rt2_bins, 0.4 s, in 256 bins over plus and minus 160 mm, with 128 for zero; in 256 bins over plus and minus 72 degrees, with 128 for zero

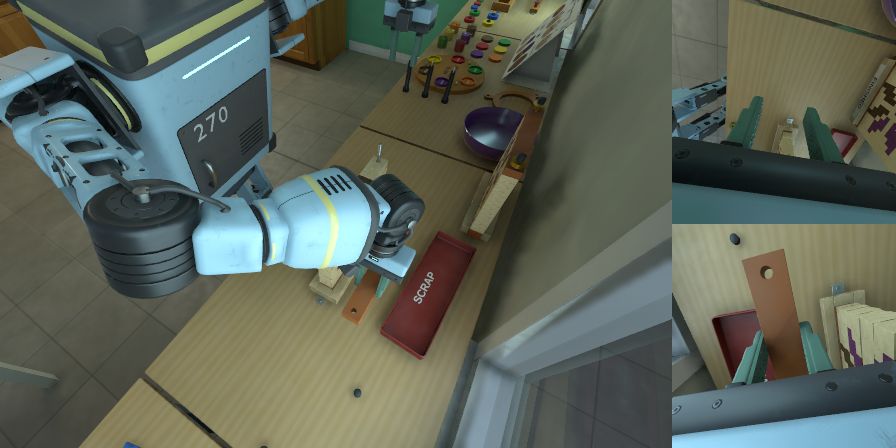R 517 -133 176, -1 -20 -98, -100 1 0, 35. L 329 391 344, 0 0 -100, 100 0 0, 46. Base. Camera 600 -377 733, -31 49 -81, 86 51 -2

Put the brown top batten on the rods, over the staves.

0 111 165 192 128 128 129 255 128 128 128 128 128 128 148 128 128 128
